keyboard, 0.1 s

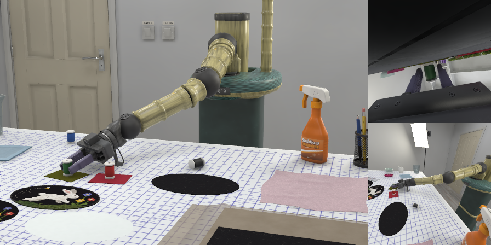R -324 446 1399, -69 36 -63, 67 0 -74, 37. Camera 470, 0 22 97, 100 1 0

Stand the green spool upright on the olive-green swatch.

> z6
